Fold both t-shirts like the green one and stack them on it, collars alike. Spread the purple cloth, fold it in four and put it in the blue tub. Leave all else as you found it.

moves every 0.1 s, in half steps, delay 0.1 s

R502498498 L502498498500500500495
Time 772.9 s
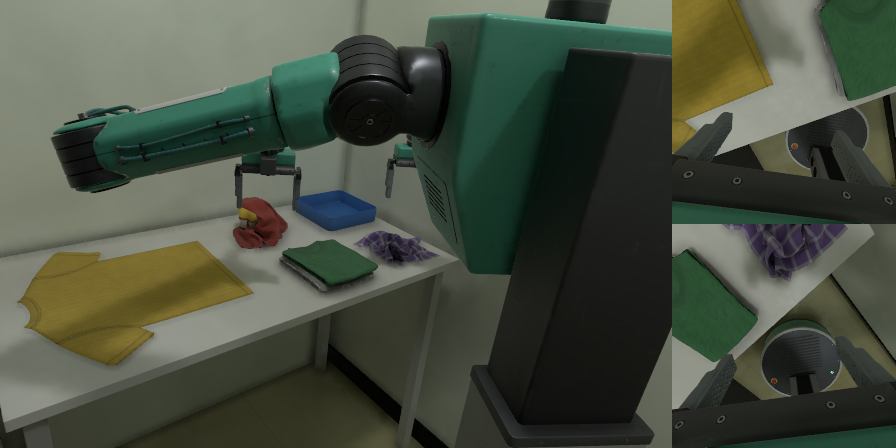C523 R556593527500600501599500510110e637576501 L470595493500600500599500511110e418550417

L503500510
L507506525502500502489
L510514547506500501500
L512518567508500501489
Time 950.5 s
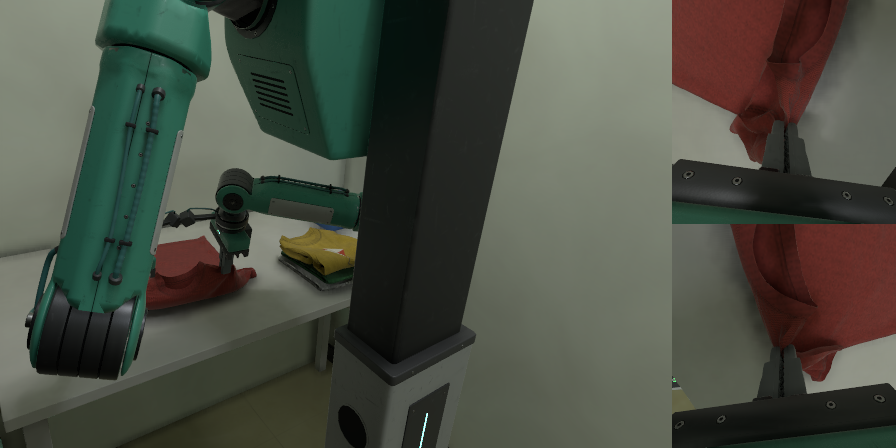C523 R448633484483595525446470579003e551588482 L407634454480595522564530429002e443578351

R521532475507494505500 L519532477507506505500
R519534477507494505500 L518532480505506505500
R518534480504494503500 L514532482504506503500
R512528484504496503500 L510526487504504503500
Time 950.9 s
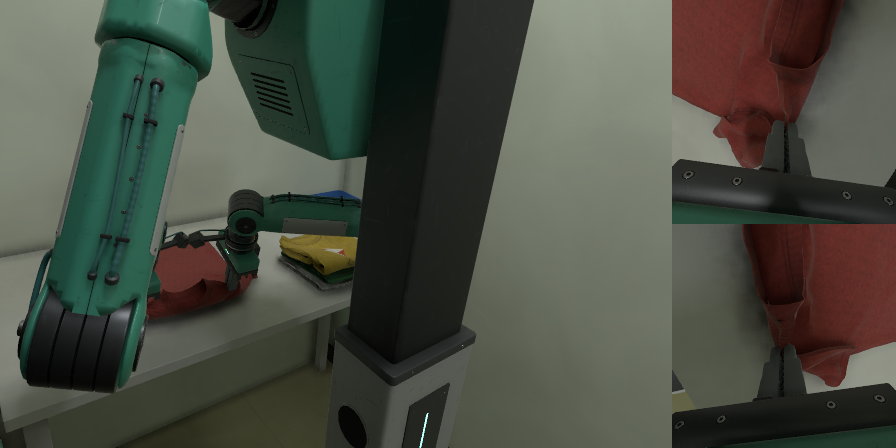C523 R452641479478593528443464574003e557588481 L411642449477594527559535427002e446575345

R509520489 L509518491
R505510493 L505510495502502502500
hold
L502498500
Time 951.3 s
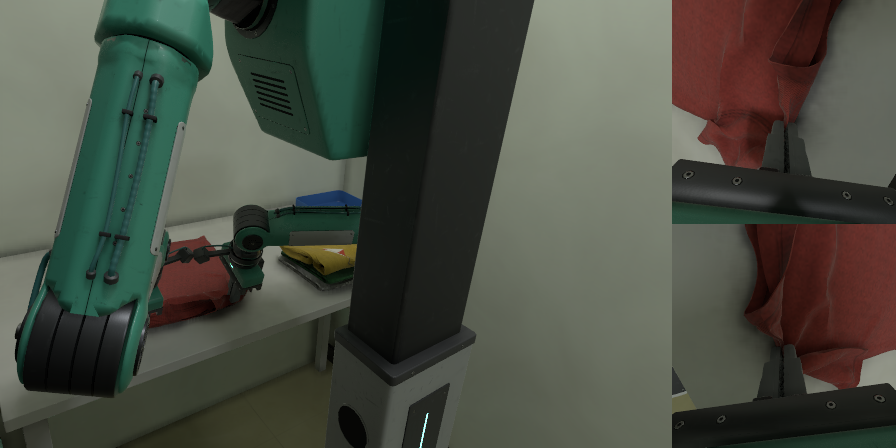C523 R454645477477593530443462573003e558588480 L412645447476593529557538427002e446575343

R502498500
hold
hold
Le529508508
Le562514516
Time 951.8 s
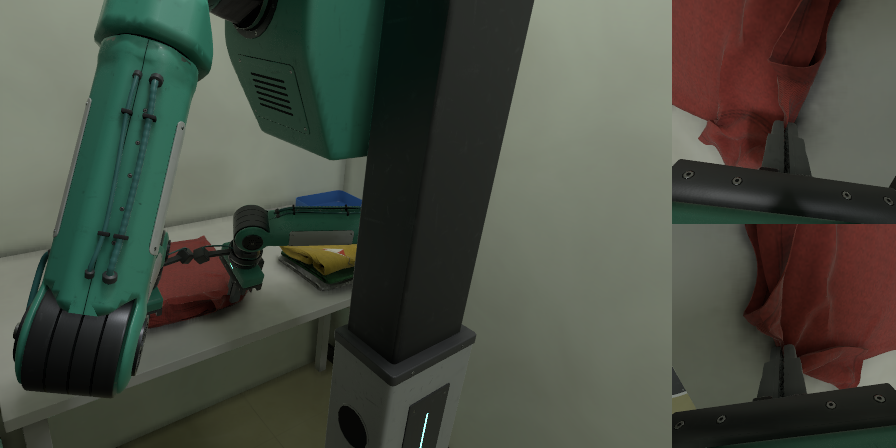C523 R454645477477593530443463573003e558588480 L412645447477593529557538427002e446575343

Le575516523
L502498500e578514529
Le577512533
Le575508537
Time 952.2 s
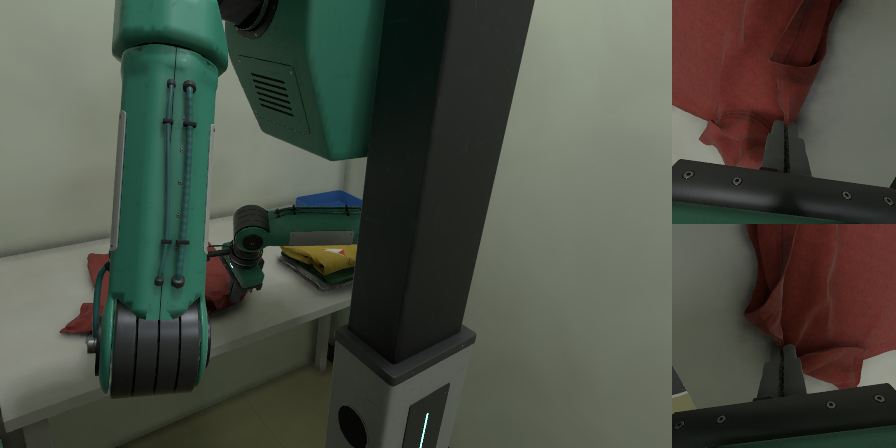C523 R454645477477593529443463573003e558588480 L412645447477593529557537427002e461578347

Le565506534
hold
hold
hold
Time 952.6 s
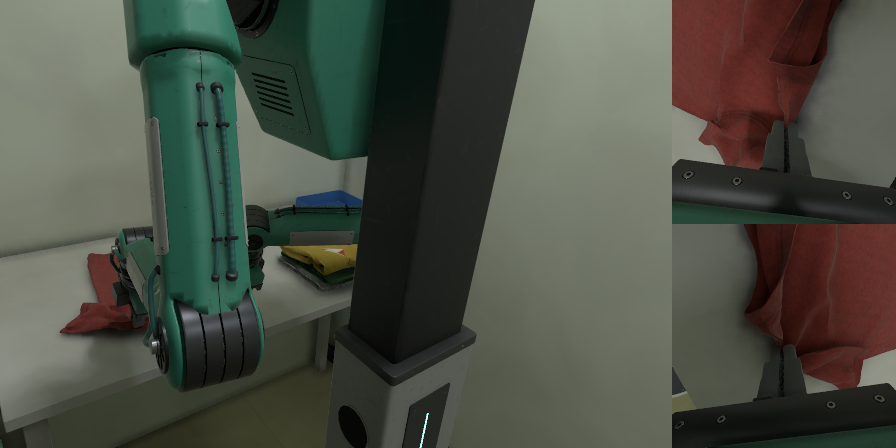C523 R454645477477593529443463573003e558588480 L412645447477593529557537427002e473579354

hold
hold
R506500497498498500500 L503498496498500498500
R511500495496498497500 L505498491496500497500
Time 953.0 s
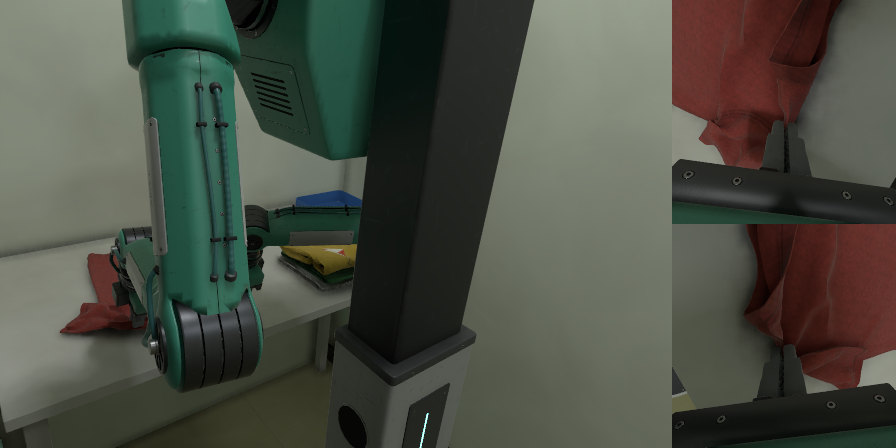C523 R454645477477593529443463573003e558588480 L412645447477593529557537427002e473579353

R515500492493500495500 L506498485493500495500
R517498490493500493500 L508500483491500493500
R519498488491500493500 L510500481491500493500
R519500488491500493500 L508500481491500493500
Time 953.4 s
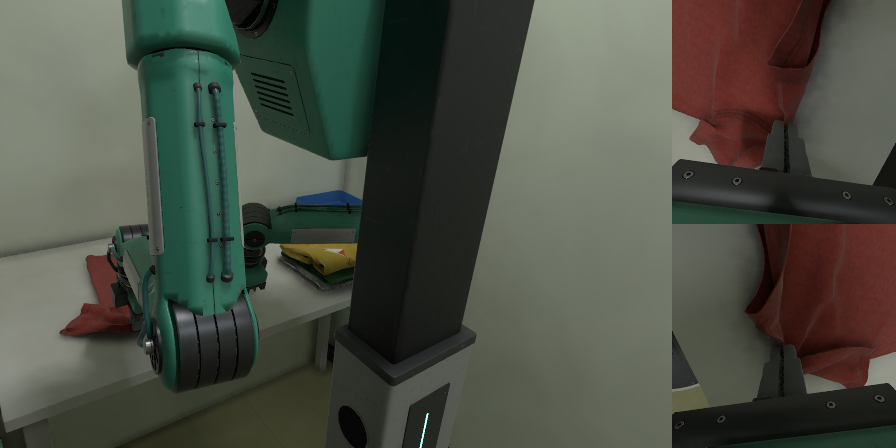C523 R457645475481595523441470575003e559588480 L413645444482596523559530425002e472579353

R517502492493498493500 L506500483491500495500
R513500494495498495500 L505500489494500497500
L503498494
hold
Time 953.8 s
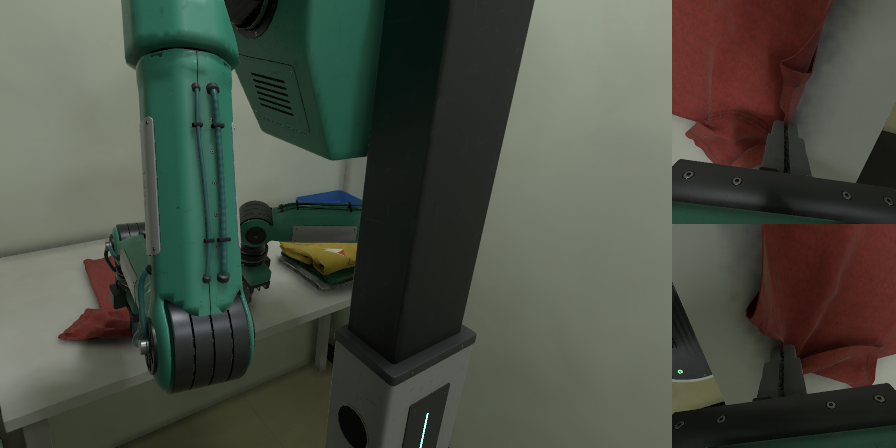C523 R459645474485597520439475575003e560588479 L414646442484597519560525424002e471579353

hold
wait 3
L500500498
Le505502505
hold
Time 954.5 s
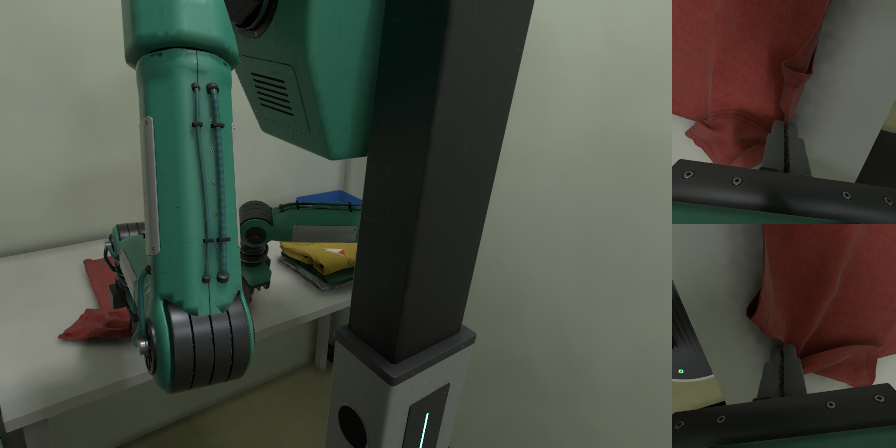C523 R459645474485597520439475576003e560588479 L414646441485597519560524424002e471579353

hold
hold
hold
R504500498502500504500 L502498498502500502500
R504498498507500505500 L504498498507500505500
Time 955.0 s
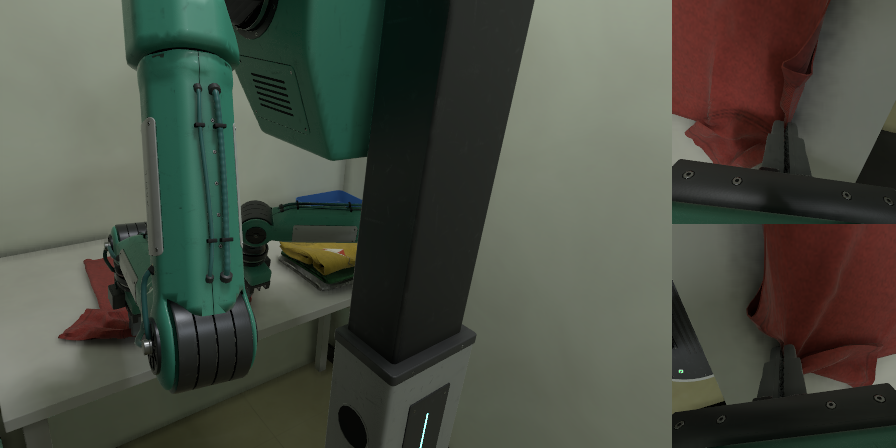C523 R459645474484597520439475575003e560588479 L414646441484597519560525424002e472579353

R504498498511502509500 L504498498513500510500
R504498498516502512500 L504500498516500512500
R504500498516500514500 L504500498516500512500
R502500498516500512500 L504500500516500512500
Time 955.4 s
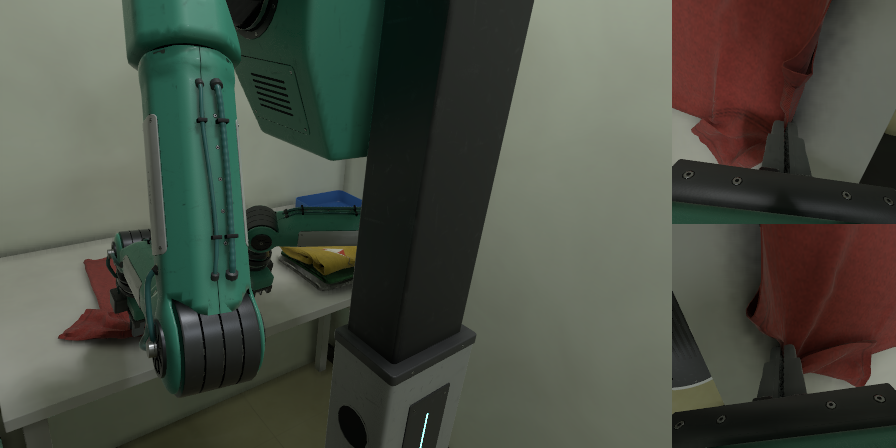C523 R460645473478593528442464573003e564588478 L414646441478593528558536427002e476576348

R504500500513500510500 L504498500514500512500
R504500498509500509511 L504498498511500509511
R507498493502500502500 L505498495504500501500
R509498489498500496511 L509500489498500496518
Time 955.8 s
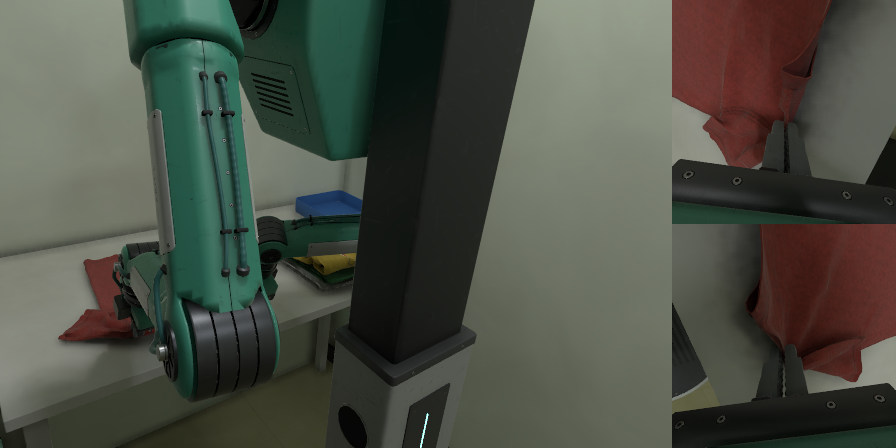C523 R460645473471589536445454570014e566588477 L415646441472589536555546430013e478573345

R512498484491500493500 L514500484491500493500
R516500482489500491500 L516498480487500492500e504498501
R519500477485500490500 L519498477485500490500e502500504
R521500475482500486500 L521500477482500488500e496504502
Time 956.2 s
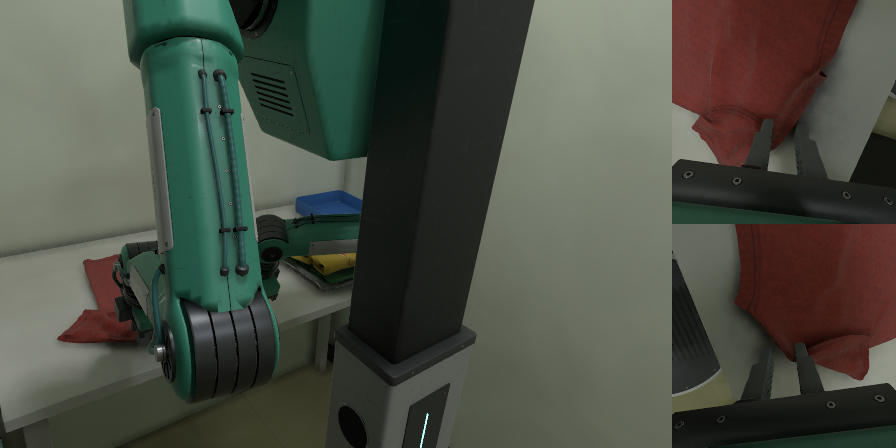C523 R463645470475592531443460572024e566588476 L417646437476592531557539428024e479573344

R519498477482500486500 L519500477482500486500e491506505
R515498478482500486500 L515500478482500484503e489506507
R512500484484500488500 L512500484484500488500
R509500491487500490503 L509498491487500492500
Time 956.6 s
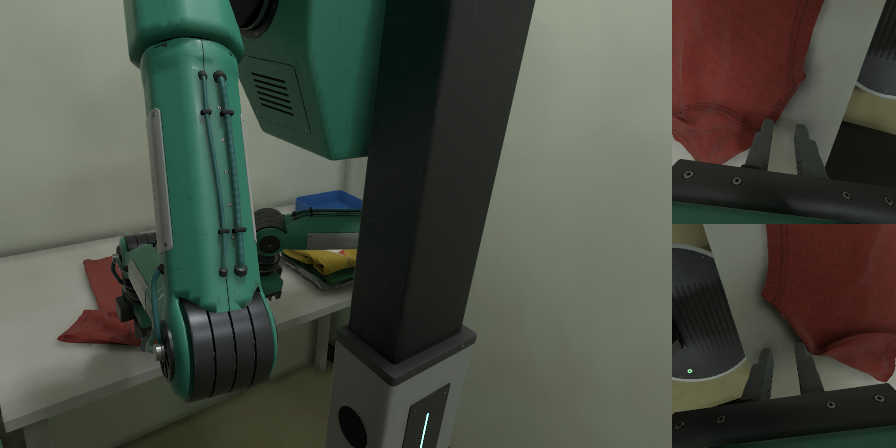C523 R466645465485597519440476576024e566588475 L421646433485597519560524424027e477574345

R506496497491500493500 L507494495491500493500
R504490501493502495500 L504490500493498493500
R505484505493504495500 L504484501493496495500
R507480507494504497500 L504478503496496497500
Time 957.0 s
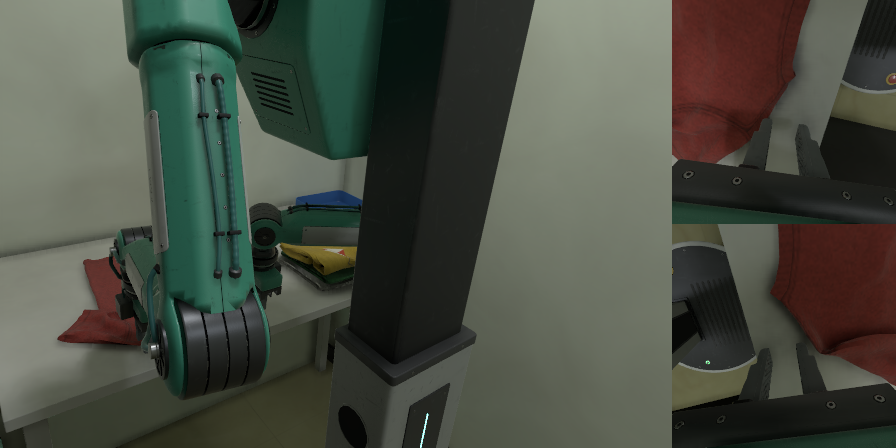C523 R468644464491599511439486578027e564588475 L422645431491599511562514423027e475575348

R507474509496506497500 L507472505496496497500
R508470513498506496503 L507466507496494497503
R506466515498506498500 L507464507498494498500
R506468515498506498500 L507466505498494498500
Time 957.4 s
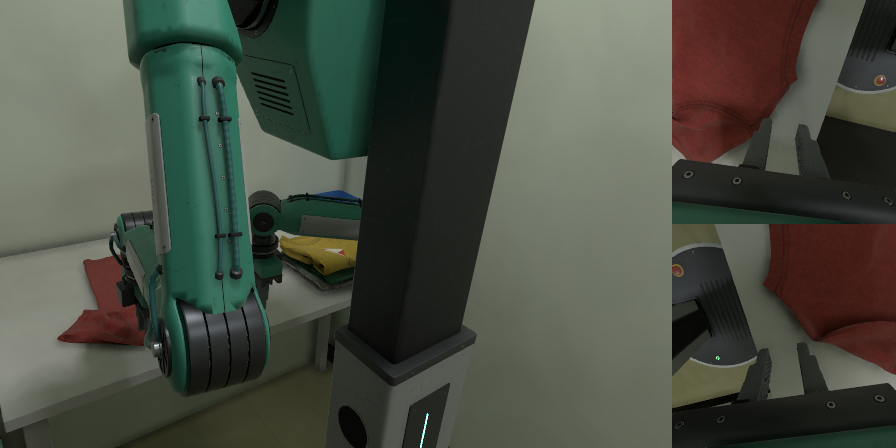C523 R469638467494600507442491581030e564588475 L423639433494600507566509425030e476577351

R504474514500506500500 L506472503498494498500e510506513
R501480510500504500500 L504478503e510504513
R501488506 L502488504500498500500e505502505
hold
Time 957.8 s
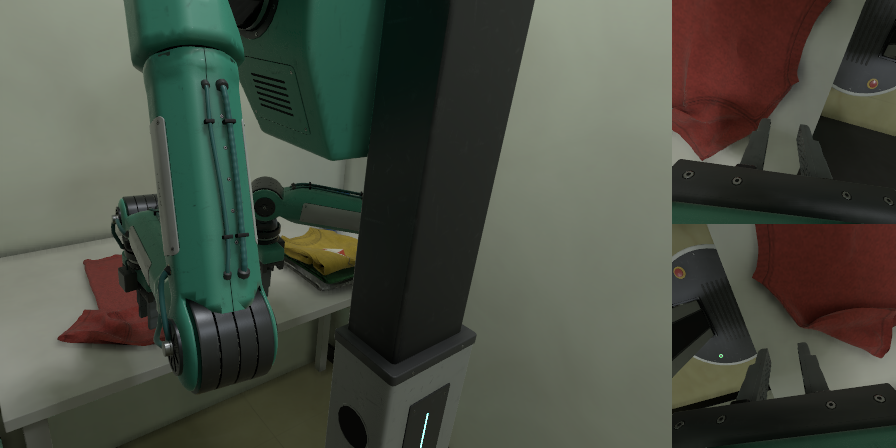C523 R469634469495600507445491583030e564588476 L424634434495600506568508427030e477578352

hold
hold
R497496508500508500500 L500496504500496500500
R488494520498514500500 L497494510500492500500
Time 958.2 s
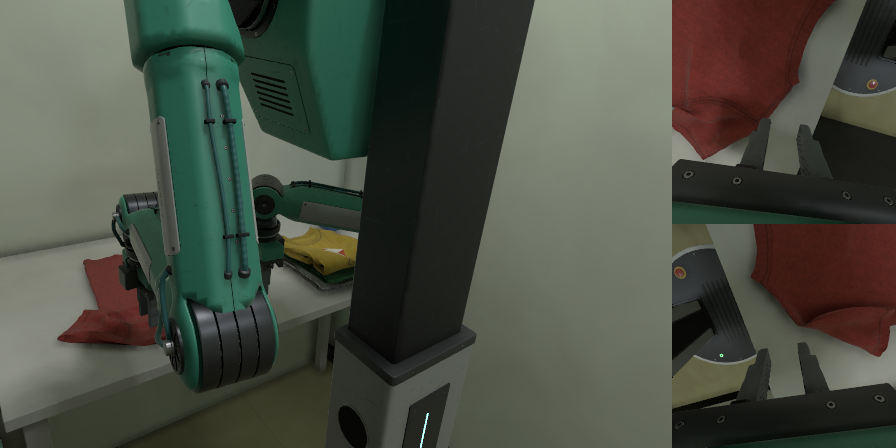C523 R469633470495600507446492584030e564588476 L424633434495600506569508428030e477578353

R482492532498522502500 L494490519500488498500
R475490541498528502500 L493488523500486498500
R472486548498532502500 L491486527500484498500
R468486550498534502500 L491486527500482498500
